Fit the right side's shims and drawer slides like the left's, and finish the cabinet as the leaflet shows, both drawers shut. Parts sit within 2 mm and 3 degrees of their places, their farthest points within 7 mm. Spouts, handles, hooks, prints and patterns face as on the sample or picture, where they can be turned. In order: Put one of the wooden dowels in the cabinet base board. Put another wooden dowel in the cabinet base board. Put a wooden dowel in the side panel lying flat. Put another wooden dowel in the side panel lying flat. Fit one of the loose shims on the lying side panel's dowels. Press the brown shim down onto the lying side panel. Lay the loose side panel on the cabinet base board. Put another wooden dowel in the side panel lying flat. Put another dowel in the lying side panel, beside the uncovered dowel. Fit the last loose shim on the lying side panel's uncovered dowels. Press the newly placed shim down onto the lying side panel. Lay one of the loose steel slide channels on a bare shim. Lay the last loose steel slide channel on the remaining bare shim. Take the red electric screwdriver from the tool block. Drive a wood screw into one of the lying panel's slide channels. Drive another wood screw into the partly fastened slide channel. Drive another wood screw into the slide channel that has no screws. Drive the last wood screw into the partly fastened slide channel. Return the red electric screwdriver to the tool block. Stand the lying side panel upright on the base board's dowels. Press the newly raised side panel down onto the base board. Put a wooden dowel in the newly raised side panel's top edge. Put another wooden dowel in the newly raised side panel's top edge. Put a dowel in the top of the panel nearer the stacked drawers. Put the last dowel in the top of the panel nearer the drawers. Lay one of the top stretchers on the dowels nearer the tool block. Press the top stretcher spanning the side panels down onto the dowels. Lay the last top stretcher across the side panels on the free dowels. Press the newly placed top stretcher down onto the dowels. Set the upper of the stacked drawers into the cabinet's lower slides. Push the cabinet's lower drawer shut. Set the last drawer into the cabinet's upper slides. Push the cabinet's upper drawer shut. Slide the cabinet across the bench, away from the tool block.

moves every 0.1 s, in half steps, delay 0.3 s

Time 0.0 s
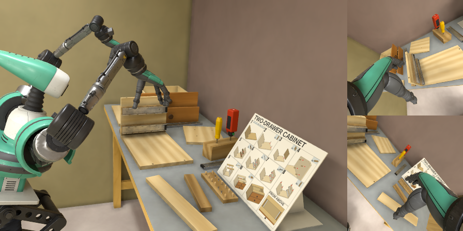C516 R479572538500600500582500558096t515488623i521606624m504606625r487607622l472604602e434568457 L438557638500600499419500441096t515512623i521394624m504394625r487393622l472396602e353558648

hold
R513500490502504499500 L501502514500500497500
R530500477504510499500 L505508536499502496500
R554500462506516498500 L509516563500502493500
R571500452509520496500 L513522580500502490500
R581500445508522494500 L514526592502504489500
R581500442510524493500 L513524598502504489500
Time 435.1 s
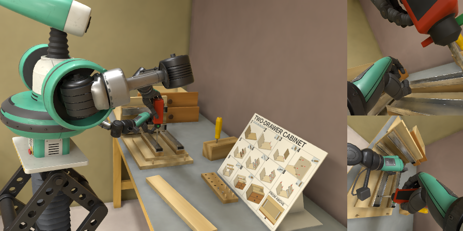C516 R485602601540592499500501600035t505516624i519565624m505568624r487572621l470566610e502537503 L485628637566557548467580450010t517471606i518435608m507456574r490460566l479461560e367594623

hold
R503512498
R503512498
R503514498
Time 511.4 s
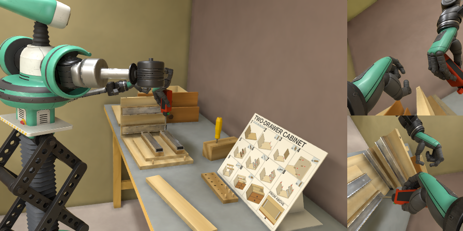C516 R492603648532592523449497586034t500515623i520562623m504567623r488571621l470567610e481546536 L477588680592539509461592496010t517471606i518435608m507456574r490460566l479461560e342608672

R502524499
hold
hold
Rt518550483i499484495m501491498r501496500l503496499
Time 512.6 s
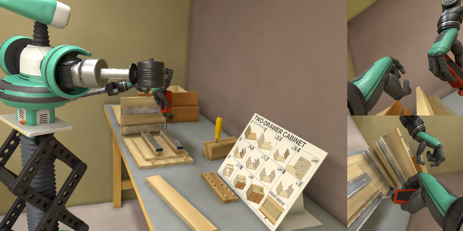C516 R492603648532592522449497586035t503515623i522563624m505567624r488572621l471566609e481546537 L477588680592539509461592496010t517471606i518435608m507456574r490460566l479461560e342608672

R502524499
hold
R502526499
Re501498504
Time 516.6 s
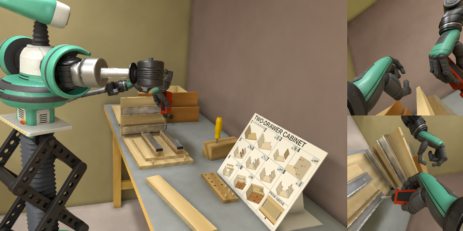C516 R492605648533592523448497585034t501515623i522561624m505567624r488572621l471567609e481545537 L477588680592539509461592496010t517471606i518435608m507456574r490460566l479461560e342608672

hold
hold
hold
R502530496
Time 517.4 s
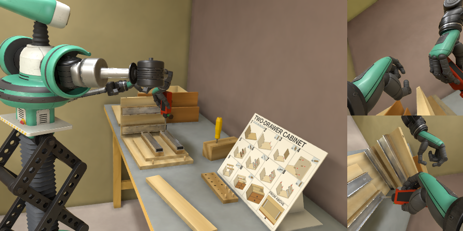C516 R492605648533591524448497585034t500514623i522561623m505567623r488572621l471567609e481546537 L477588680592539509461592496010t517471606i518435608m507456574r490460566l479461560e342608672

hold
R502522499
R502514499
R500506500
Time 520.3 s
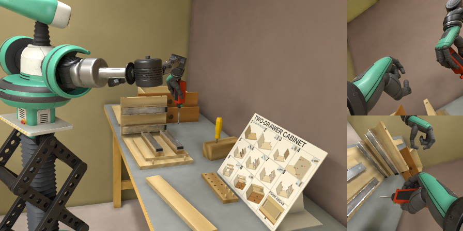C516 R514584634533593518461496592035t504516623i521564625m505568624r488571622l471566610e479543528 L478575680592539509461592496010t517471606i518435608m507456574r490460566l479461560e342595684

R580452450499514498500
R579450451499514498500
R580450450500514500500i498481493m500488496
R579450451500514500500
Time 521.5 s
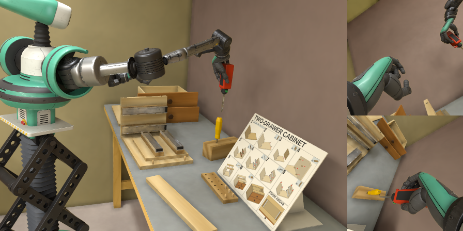C516 R558559606535593509487495599035t503516623i523563624m505568624r488571622l472566610e480536536 L478575680592539509461592496010t517471606i518435608m507456574r490460566l479461560e342596684

B500498502
B498491508
B496482517
B493472526
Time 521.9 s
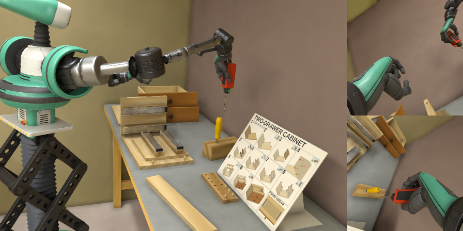C516 R558559606535593509487496599035t503516623i523563624m505568624r488571622l472566610e480536536 L478575680592539509461592496010t517471606i518435608m507456574r490460566l479461560e342596684

B492464533
B491457539
B491454542
B491454543
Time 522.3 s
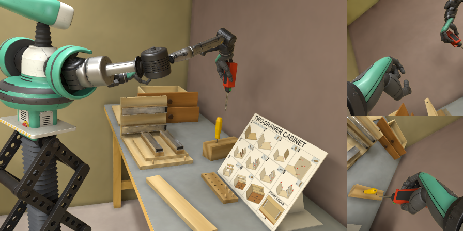C516 R562559611535593511480496598035t503516623i523563624m505568624r488571622l472566610e489536535 L477575679591539515462592493010t517471606i518435608m507456574r490460566l479461560e341596674

B491456541
B492460538
B492465532
B494473525
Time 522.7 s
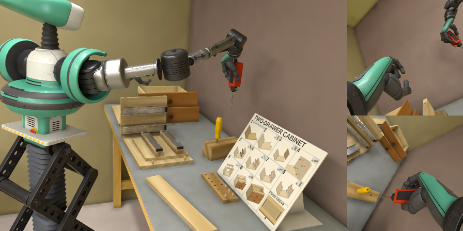C516 R570559619532593516467495594035t503516623i523563624m505568624r488571622l472566610e505536535 L477575676588539527463592489010t517471606i518435608m507456574r490460566l479461560e342596655

B496483516
B499493507
hold
hold
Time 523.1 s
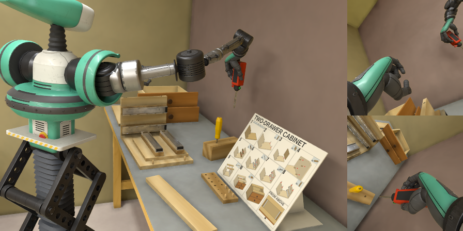C516 R574559623531593518461495592035t503516623i523563624m505568624r488571622l472566610e516536536 L477575674586539533463592486010t517471606i518435608m507456574r490460566l479461560e344596643

hold
hold
hold
hold
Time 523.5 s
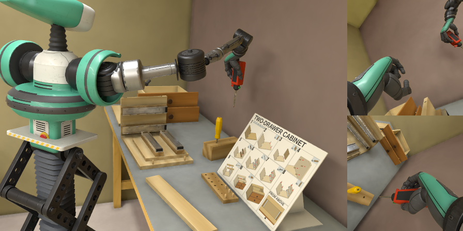C516 R572559625532593518461496592035t503516623i523563624m505568624r488571622l472566610e516536536 L476575675586539533464592486010t517471606i518435608m507456574r490460566l479461560e344596643

hold
hold
hold
hold
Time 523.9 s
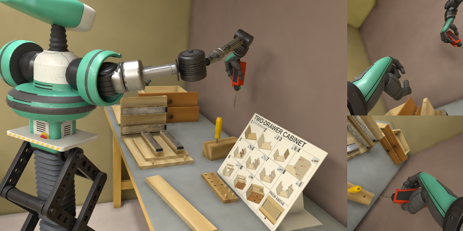C516 R573559624531593518461495592035t503516623i523563624m505568624r488571622l472566610e516536536 L476575675586539533464592486010t517471606i518435608m507456574r490460566l479461560e344596643

R499522498 L519510496494498505500
R499548498 L540522493486494511500
R500576497 L561532492478492517500
R502588499 L571540492474490519500
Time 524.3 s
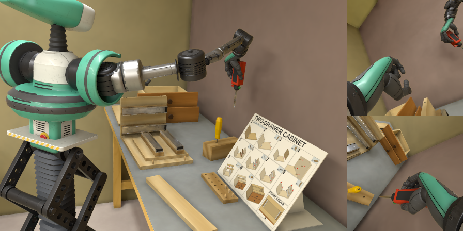C516 R573560624531593518461495592035t503516623i523563624m505568624r488571622l472566610e516536536 L477576674586540532463592484010t517471606i518435608m507456574r490460566l479461560e345595643

R499598498 L577544490473490520500
R499598498 L576546488471490522500
R497584500e501520492 L574544489470490520500e587460500
R497566500e501512494 L576544491470488520500
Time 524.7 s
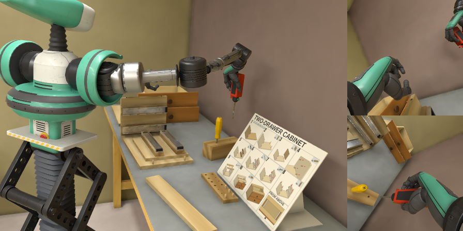C516 R573578624532593517461496592035t503516623i523563624m505568624r488571622l472566610e517543532 L491585672578556529454582467010t517471606i518435608m507456574r490460566l479461560e358587647

R497548500 L576542491469488518500
R499538498 L576542491470490517500
R499518498 L566534491474492515500
L551528492480492513500e568466467
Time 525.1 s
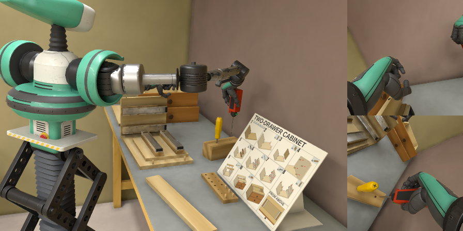C516 R573594624532593518461496592035t503516623i523563624m505568624r488571622l472566610e518547531 L507595670567571521446566447010t517471606i518435608m507456574r490460566l479461560e376580646

L526516495e540474480
Ri498480492l503498499 L509502498496498501500
hold
hold
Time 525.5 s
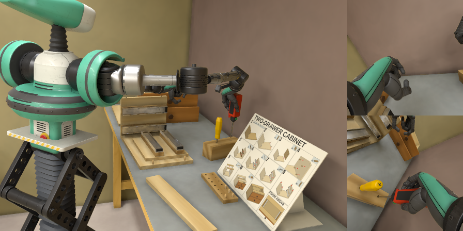C516 R573597624532593518461496592035t503516623i523563624m505568624r488571622l472566610e518547531 L518601668560579513444552436010t517471606i518435608m507456574r490460566l479461560e390574639

R497502502l502499500
R497508502
R496514501502500499500
R497514500
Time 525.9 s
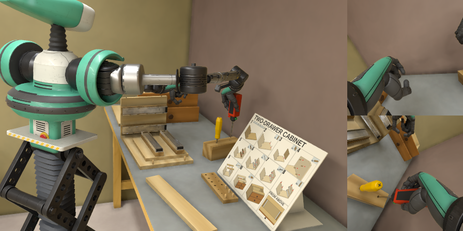C516 R573597624532593518461496592035t503516623i523563624m505568624r488571622l472567609e518547531 L518602668560579512445552435010t517471606i518435608m507456574r490460566l479461560e390574639

R497514500500500497500
R497510500500500497500
R499506498
hold
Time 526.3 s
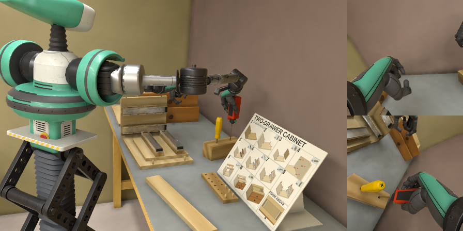C516 R573600625532593518461495592035t502516623i523563624m505568624r488572622l472568609e518549531 L518601668560579512445552435010t517471606i518435608m507456574r490460566l479461560e390574639

hold
hold
R497514500
R497532500
R499542498502500499500
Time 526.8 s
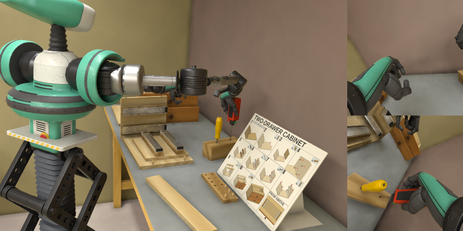C516 R573602624533593518461496592035t502516623i523563624m505568624r488572622l472568609e518549530 L518601668560579512445552435010t517471606i518435608m507456574r490460566l479461560e390574639

R499540498l501499500
R498534497
R497528500
R497522500
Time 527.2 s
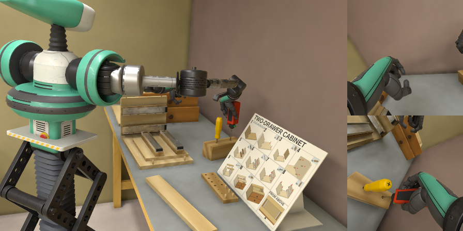C516 R573608625533592519461495592035t502516623i523563624m505568624r488572622l472568609e518552531 L518602668560579512445552435010t517471606i518435608m507456574r490460566l479461560e390574639

R497516500
R499508498
hold
hold
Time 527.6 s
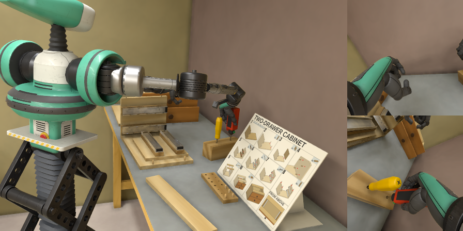C516 R573615624533592519461495592035t502516623i523563624m505568624r488572622l472568609e518554531 L518601668560579512445552435010t517471606i518435608m507456574r490460566l479461560e390574639

hold
Rt501526495i498490496m500494498r500497499l501499500
Rt501500500i500499500m500499500r500499500l499500500
Rt500499500i500501500m500501500r500501500l500501500
Rt500500499i501502500m500502500r500502500l500502500
Rt499500499i500502500m500503500r500503500l501503500
